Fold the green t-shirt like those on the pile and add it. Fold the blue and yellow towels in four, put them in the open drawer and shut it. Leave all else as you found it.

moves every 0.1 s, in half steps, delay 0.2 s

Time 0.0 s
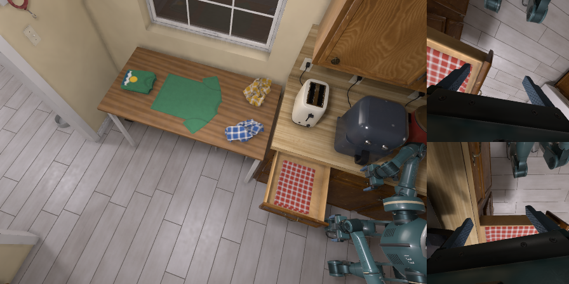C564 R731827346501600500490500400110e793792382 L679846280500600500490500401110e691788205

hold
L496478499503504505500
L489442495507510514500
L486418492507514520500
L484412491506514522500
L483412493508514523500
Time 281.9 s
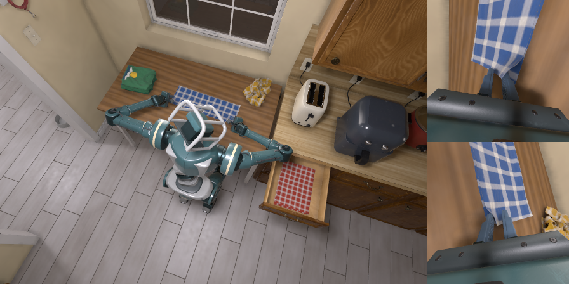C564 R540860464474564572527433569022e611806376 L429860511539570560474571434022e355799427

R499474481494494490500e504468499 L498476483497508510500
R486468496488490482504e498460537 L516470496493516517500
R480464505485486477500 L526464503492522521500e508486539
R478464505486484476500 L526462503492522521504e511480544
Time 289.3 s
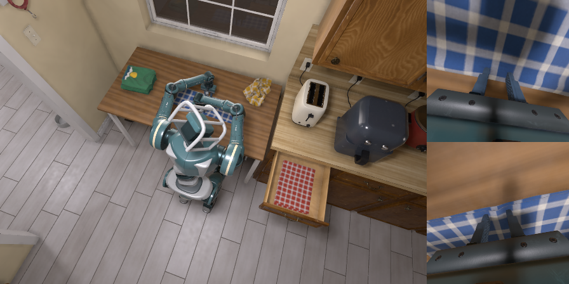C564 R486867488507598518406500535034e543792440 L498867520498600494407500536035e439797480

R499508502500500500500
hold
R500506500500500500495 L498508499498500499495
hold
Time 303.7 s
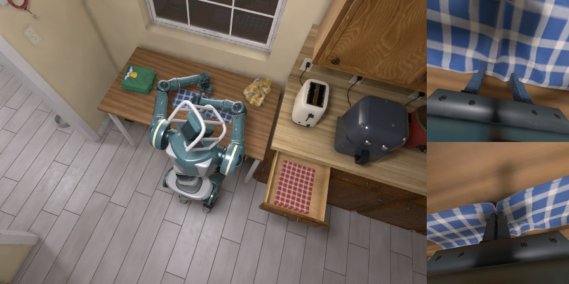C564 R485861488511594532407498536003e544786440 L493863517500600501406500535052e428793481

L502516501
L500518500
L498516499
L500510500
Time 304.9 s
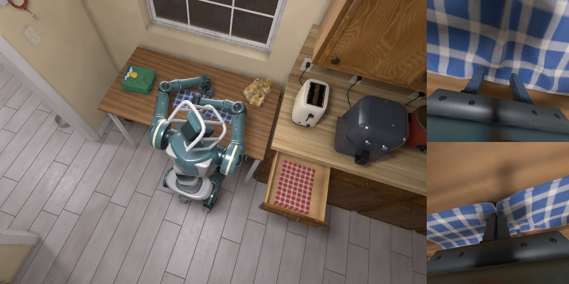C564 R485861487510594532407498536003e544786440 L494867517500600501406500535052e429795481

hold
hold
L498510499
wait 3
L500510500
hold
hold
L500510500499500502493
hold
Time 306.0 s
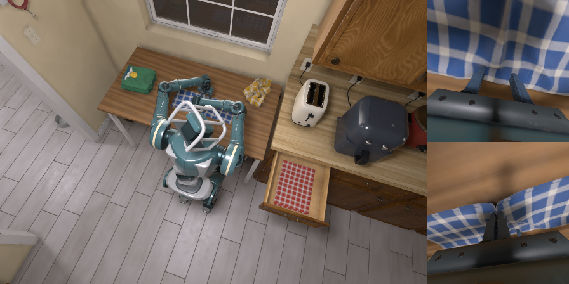C564 R485861487510594532407498536003e544786440 L494867517500600501406500535052e429795481

L500510500500500500500
hold
hold
hold
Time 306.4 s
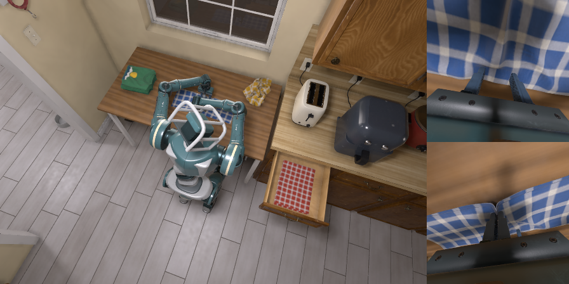C564 R485861487511594532407498536003e544786440 L494867517500600501406500535052e429795481

hold
hold
L498512499499500502493
hold
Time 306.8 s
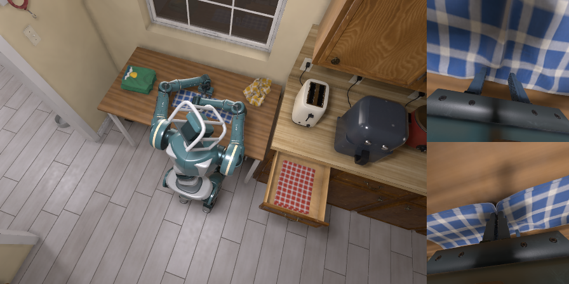C564 R485861487511594532407498536003e544786440 L494867517500600501406500535045e429795481

L496510499
hold
L498510499500500500493
hold
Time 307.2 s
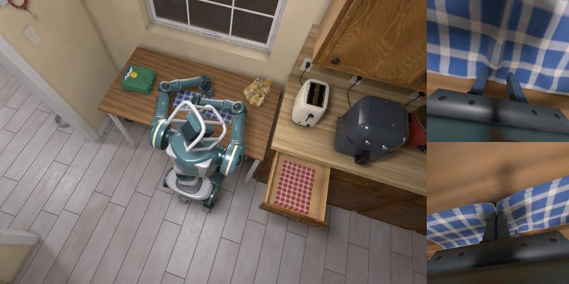C564 R485861487510594532407498536003e544786440 L494867517500600501406500535034e429795481

L498512499
hold
L498512499499500502493
L498510499
hold
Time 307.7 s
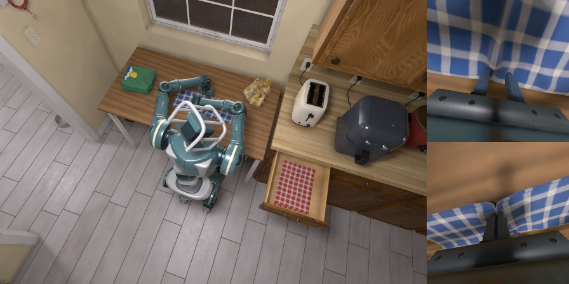C564 R485861487511594532407498536003e544786440 L494867517500600502406500535025e429795481

hold
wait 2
R499496502505500497500 L499504498
R499490502507500498500 L499498498
R500488500507498498500 L499492498
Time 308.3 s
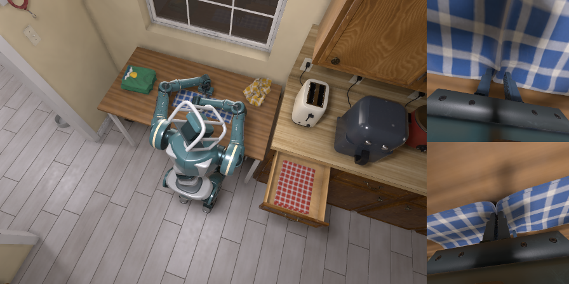C564 R485861488511594533407498536003e544786440 L494867517500600502406500535025e429795481

R500488500507500498500 L499486498500500500506
R500486500507500496500 L500482500498500499500
R500482500510500494500 L499482502496500501507
R501480498511500497500 L501482502496502501500
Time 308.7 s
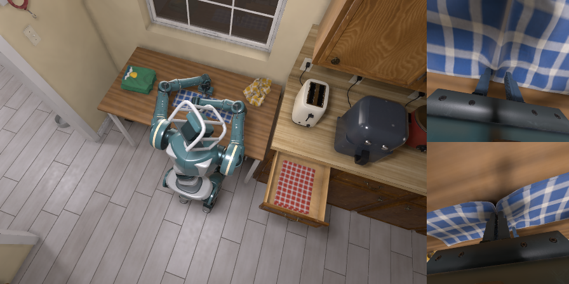C564 R485858488513591538406499535003e544783439 L494865517500600501406500535031e428794481

R499480498511500497500 L502482501496502501505
R499480498511500497500 L502484501496500501500
R498482499511500497500 L501484502496500501505
R500482500511500497500 L501482502495500503500
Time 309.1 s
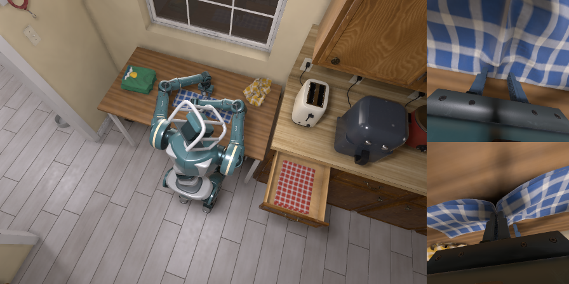C564 R485853487516587547406498535003e543779439 L494860517499600497407500536045e430793481

R501482498509500496500 L502482501
R501490498507500498500 L500490500498500501500
R500496500502500499500
hold
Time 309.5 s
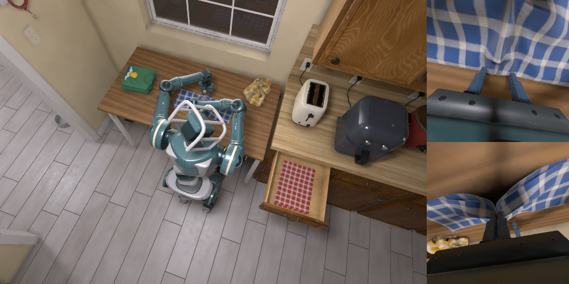C564 R485851487518584552406498535003e542777438 L494857517498600495407500536046e431792481

hold
hold
L502502494502500499483
L501506490505498497500
L500510494
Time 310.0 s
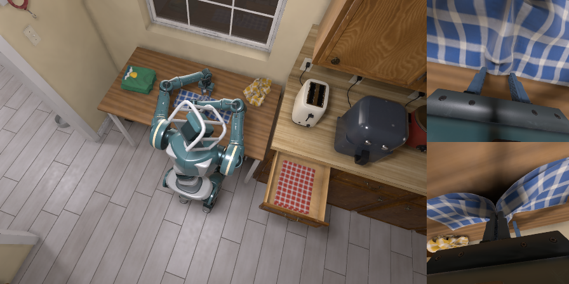C564 R485850487518584552406498535003e542777438 L494858517498600495407500536046e431792481

L499514498
L501518498
L501518498
L501518498
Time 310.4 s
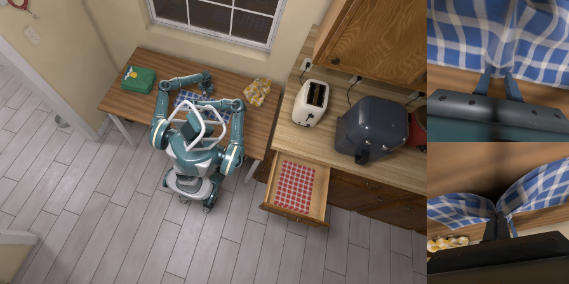C564 R485851487518584552406498535003e542777438 L494861516499600497406500535029e430793481

L500518500
L500518500
L501516498
hold
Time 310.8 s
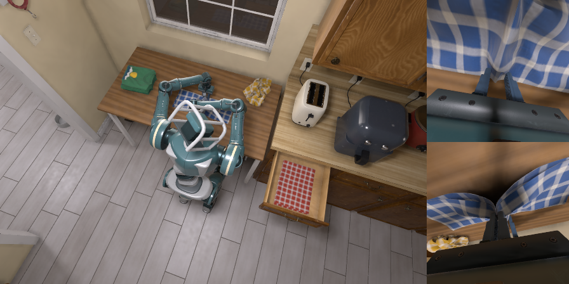C564 R485851487518584552406498535003e542777438 L494864516499600497406500535029e430795481

L500502500
hold
hold
hold
L501500498500500500490
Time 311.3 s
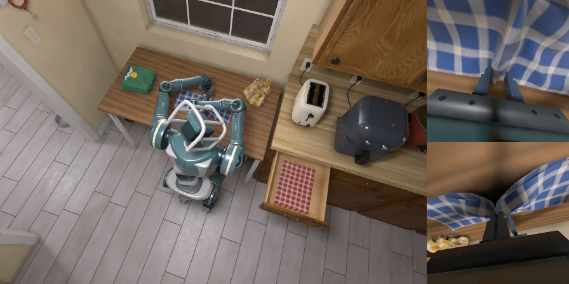C564 R485851487518584552406498535003e542777438 L495866515499600497406500535029e430795481

L502498499500500500490
L502498501500500500490
L502498501500500500490
L500500500500500500490
L500500500500500500491
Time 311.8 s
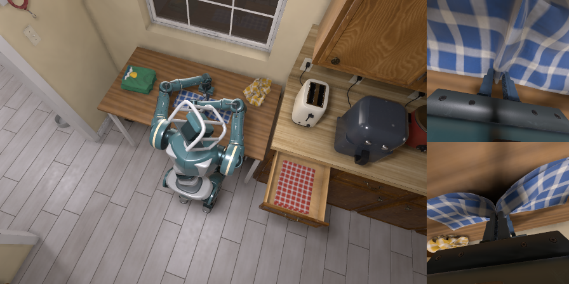C564 R485851487518584552406498535003e542777438 L495865515499600497406500535018e430795481

hold
L500500500500500500495
hold
hold
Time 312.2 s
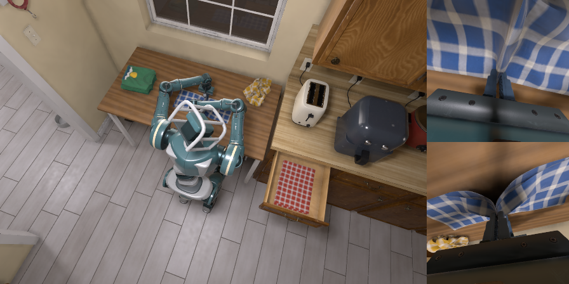C564 R485851487518584552406498535003e542777438 L495865515499600497406500535004e430795481

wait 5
R498498499495500503500 L501484502
R499494498489500503500 L503466505
R499492498486500505500 L503458505498502501500
R497494497486500505500 L501460504
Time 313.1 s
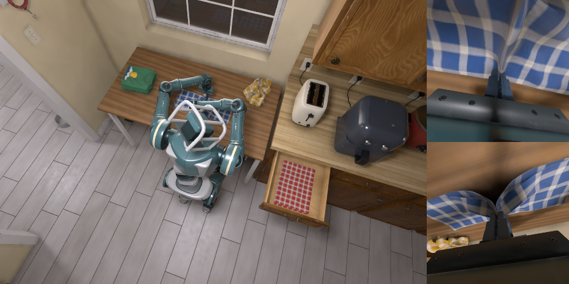C564 R485850487517586548406498535003e543777438 L495862516499600497406500535004e430794481

R497494497486500505500 L502460507
R497492495488500505500 L503458505
R499480496488500505500 L501456502
R501464498491500504500 L502454501
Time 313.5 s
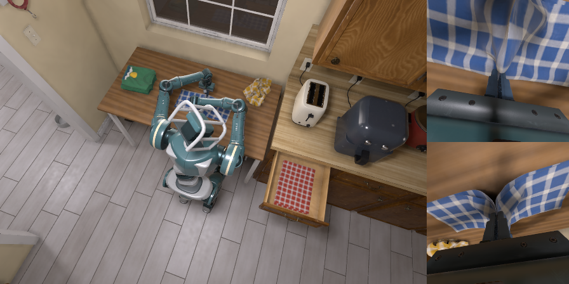C564 R484849486514590541406499535003e544777438 L495854517498600496407500536004e432790481

R500456500491500502500 L502454501
R499456498491500502500 L502454501
R499458498493500502500 L500456500
R499458498493500502500 L500456500
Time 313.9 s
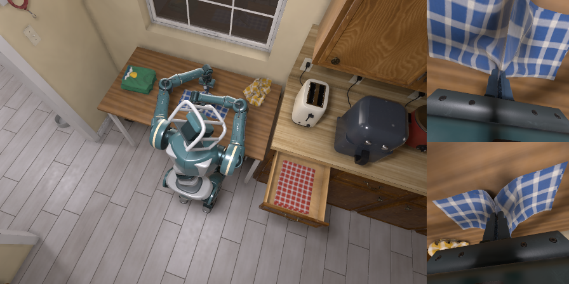C564 R484840486512594533406499535003e545775437 L496843517498600496407500536004e432785481

R501456498491500502500 L502454499
R501456498491500504500 L502454499
R501456498493500504500 L500454500
R501458498493500502500 L500456500
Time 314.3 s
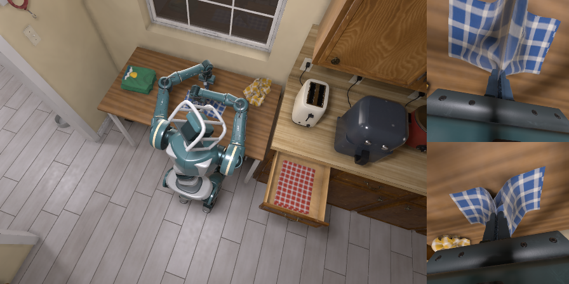C564 R484832486510595529406499535003e546771436 L496834517498600496407500536004e432781480

R499458498 L501456498e504472493
R499458496 L501458496
R500458494 L499458496
R500458494 L499458496
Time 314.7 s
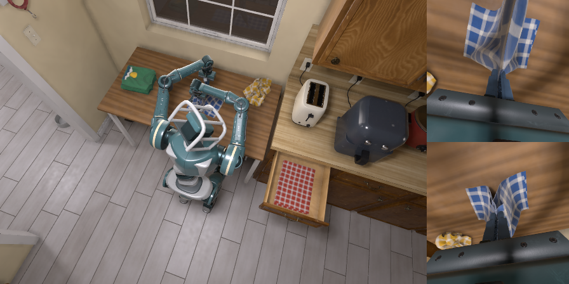C564 R484822485508596525406499535003e545768435 L496825516498600496407500536004e433776479

R499460496 L499458496
R501460496 L502458494
R500458494 L502458494
R500458494 L499460496
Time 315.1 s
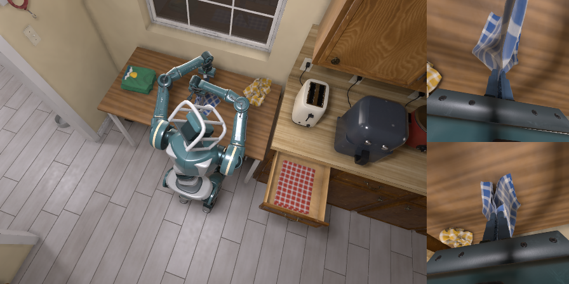C564 R484813484508596525406499535003e545764433 L496816515498600496407500536004e434772477

R499458496 L499458496
R500460494 L499460496
R500462492 L500460492
R499462489 L501462490
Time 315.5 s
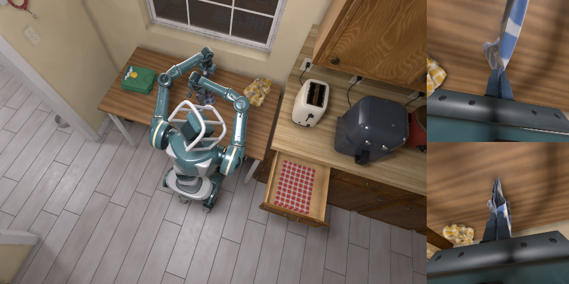C564 R484803483508596525407499535003e544760431 L496806514498600496407500536004e435768476

R499462487 L501462490
R499464487 L499462487
R499462487 L499462487
R499462487 L499462487
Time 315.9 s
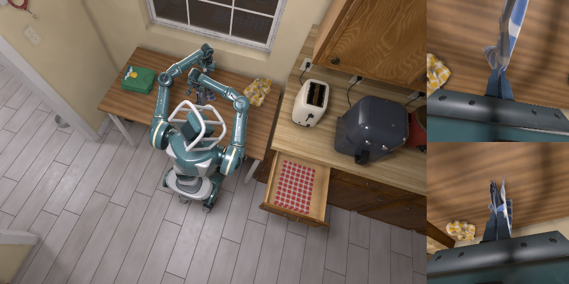C564 R484795480508596525406499535003e543756430 L496798512498600496407500536004e436764474

R499462487 L499462487
R499466489 L499466489e506476487
R500480494 L500478494e505480491
R499492498 Le501492496
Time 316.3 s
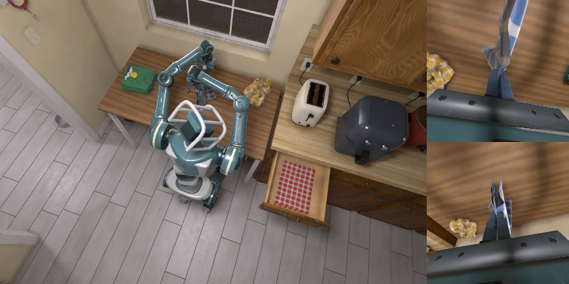C564 R484788478508596525407499535003e542753427 L496790509498600496407500536004e437760472

L500500500498500499500
hold
L500500500
hold
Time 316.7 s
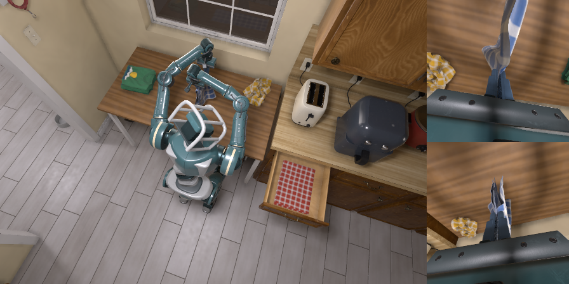C564 R484786478508596525407499535003e542752427 L496789509498600495406500535004e438759472

hold
hold
hold
hold
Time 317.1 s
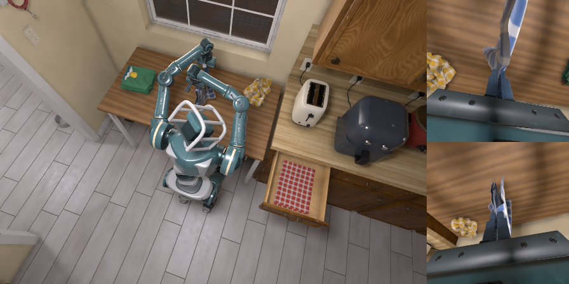C564 R484786478509596525407499535003e542752427 L496789509498600495407500535004e438759472

hold
hold
hold
R501518498498498499500 L500518500
R499534496 L501534498
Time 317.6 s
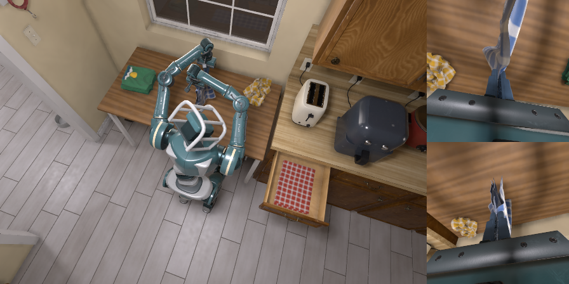C564 R484786478509596525406499535003e542752427 L496789509498600495407500536004e438759472

R499542496 L498542499
R500540494 L498540499500498500500
R500540494 L499540498
R499540496498498501500 L501540498
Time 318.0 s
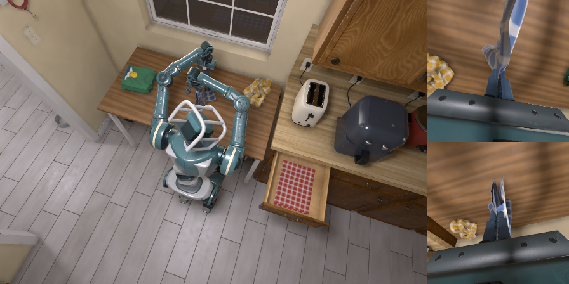C564 R483793477509597525406500535003e544755429 L495796509498600495406500535004e434763474

R499540496 L500540500
R500540492500498500500 L501540498
R507536481e521506499 L506536485502498501500
R512532470499500504500e535502495 L514532473501498502500
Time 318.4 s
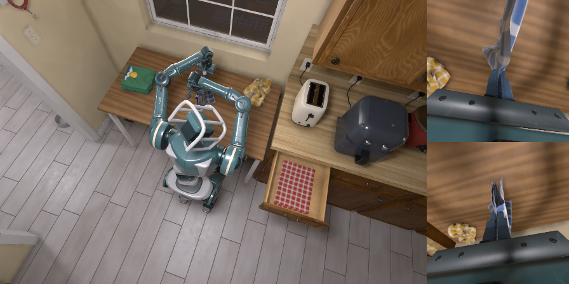C564 R483802476508597524406499534003e547759431 L495804508498600495406500535004e431766476

R516530463500500506500 L517528467501500504500
R518530463 L519530466501500504500
R518530463501500504500 L517532467503500505500
R518530465500500506500 L519530468503500505500
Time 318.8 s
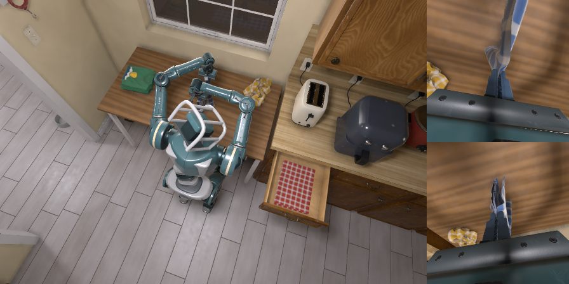C564 R487810469506597525406497533003e554760429 L499812501496600496406497534004e431768476

R520528470 L522526473501500504500
R523524475499500504500 L527522478501500504500
R525520478 L528520481e526498497
R527520478499500504500 L528520481501500502500
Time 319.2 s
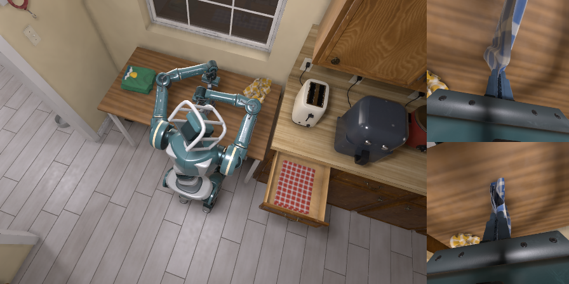C564 R491815463503596526406494533003e562762428 L502818496493600497406494534004e434769477

R527520478 L528518481501500502500
R527522478501500502500 L528520481501500502500
R527522478501500502500 L528520481503500505500
R527522478499500504500 L528520481
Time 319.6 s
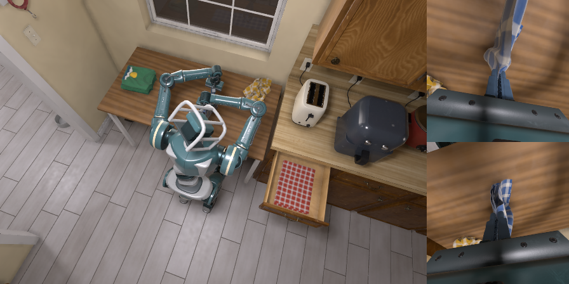C564 R496820459500596527406491533003e570764425 L508822491491600497406492534004e440770476

R530522479499500504500 L534522482501500502500
R534524482 L537524485501500502500
R538524483499500502500 L537524485
R538526483499500502500 L537524485501500502500
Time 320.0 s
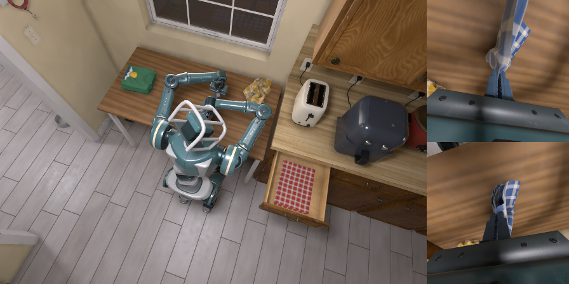C564 R503824454498596528406489533003e578768422 L514827487488599498407489534004e447772475

R538526483499500502500 L539524486
R538524483499500502500 L539524486501500502500
R538524481499500502500e539514469 L539524486
R538524481499500502500e537514469 L539524486501500502500
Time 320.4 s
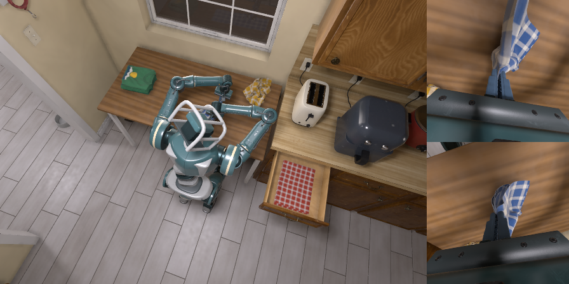C564 R511830450496596528407487533003e586772417 L523833482486599499407487534004e456775473

R537520485e537514469 L537518487
R535518485e531514471 L536514489
R535516486e529514470 L536514489
R535514486e529514468 L536514489
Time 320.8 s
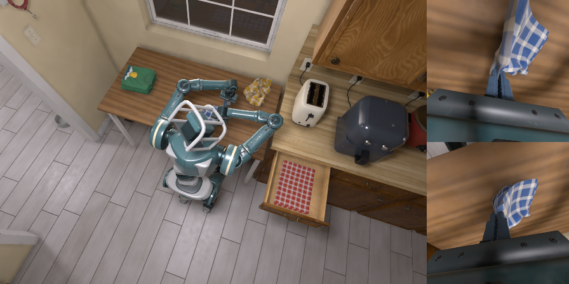C564 R518835447495596528407486533003e594775410 L530837479485599499407486534004e464778470

R537514485e530514465 L536514489
R537516485e528516464 L536514489
R537516487e526514464 L536512489
R534514488 L534512490
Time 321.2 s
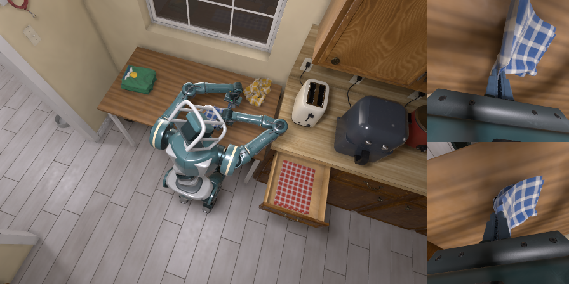C564 R527838444495596528407486533003e600778403 L539841476485599499407486534004e472781466

R521508491 L520508495
hold
hold
hold
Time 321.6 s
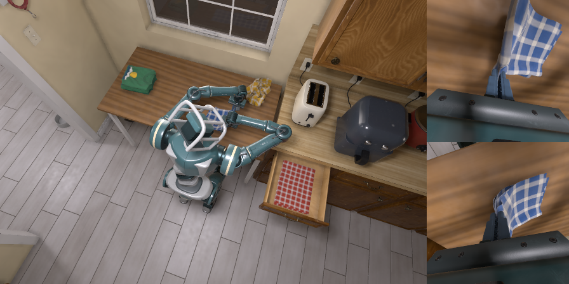C564 R531840442495596528407486533003e603780398 L543843474485599499407486534004e477783463

hold
hold
R483482508499500498500 L483480510501498498500
R467464514 L468460518
R460456518499500496500 L459452522499500496500
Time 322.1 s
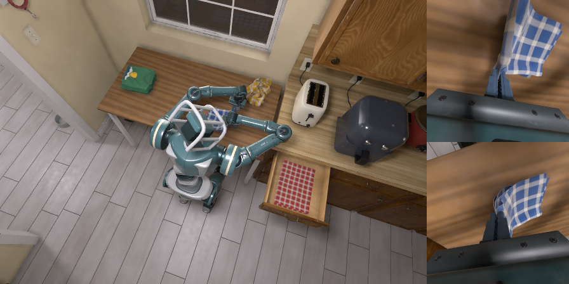C564 R530839442496596528407486533003e602779399 L542842475486599499407487534004e475782464

R462456519499500496500 L459452520499500496500
R460456518497498495500 L459452520499498496500
R460456518497498495500 L459452520499498496500
R460458518499500496500 L461454521499500496500
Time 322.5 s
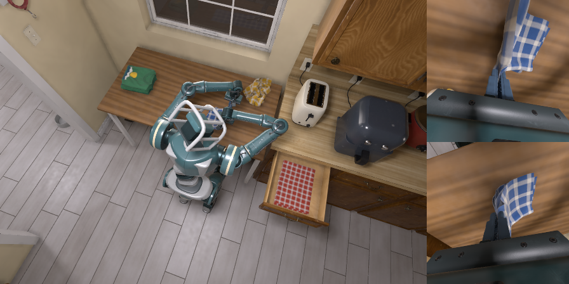C564 R523831446499596528406489533003e594772408 L535833478489599499406490533004e465776469

R462458519499500498500 L464456519499500498500
R464458519499500498500e459466522 L464458519499500498500
R464456519499500498500 L463456521499500498500
R464456519499500498500 L465456522499500498500e464474503
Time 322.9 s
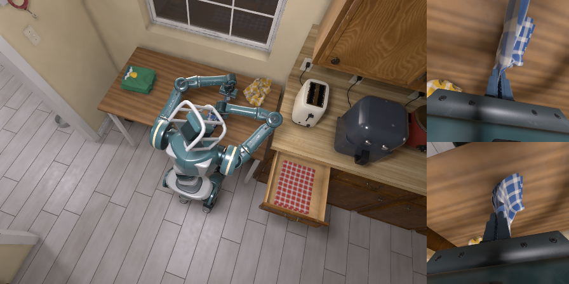C564 R515822450501596527406492533003e586765414 L527824482491600498406492533004e456771472

R466458520499500498500 L465456522499500498500
R466458520499500498500 L463456521499500498500
R464458519499500498500 L463456521501500496500
R464456519499500498500 L464456519
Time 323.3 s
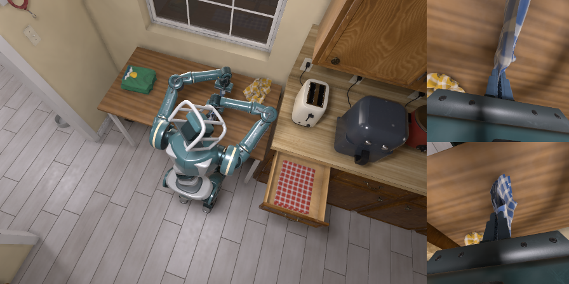C564 R508813454503596526406494534003e577760418 L520815487493600496406495533004e448767473

R464456519499500496500 L464456519499500498500
R464458519 L466456520499500498500
R464458519499498498500 L463458521499500498500
R465458522 L465458522
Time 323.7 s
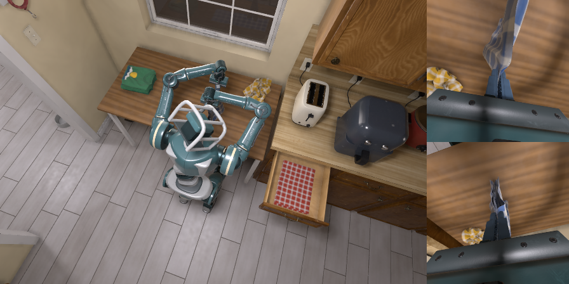C564 R501804459506596526406497534003e568755421 L512807491496600496406497533004e442764473

R463458523499500498500 L463458523499500498500
R463460523 L465460524
R463460523 L463460523e480476489
R465460524 L465460524e481470485
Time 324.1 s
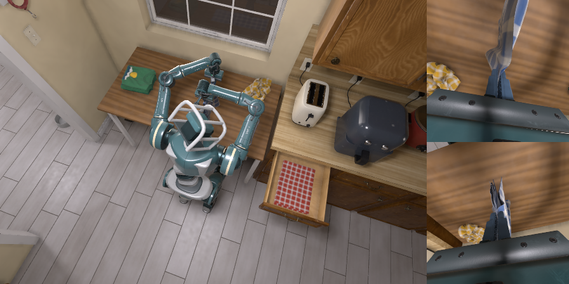C564 R492795464507597525406498534003e558752423 L504797496497600495406499533004e436761473

R465460524 L465460524501500498500e484476490
R463460523499500498500 L465462524e486484492
R465462522 L467466522e490484491
R477476515 L480478513e496486493
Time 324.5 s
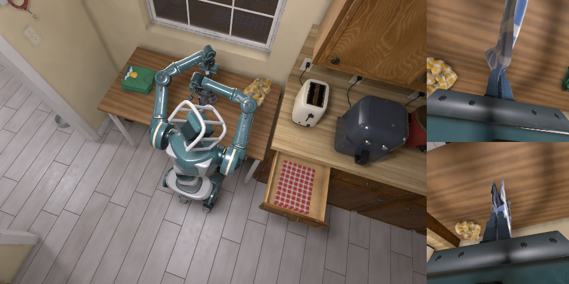C564 R486788468507597525406499534003e547750424 L497790501498600495406500533004e433756471

hold
hold
hold
hold
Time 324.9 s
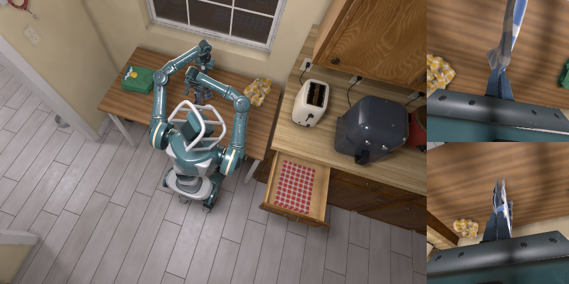C564 R482784471508597524406500534003e543749425 L494786503498600495406500533004e432755470

hold
hold
hold
hold
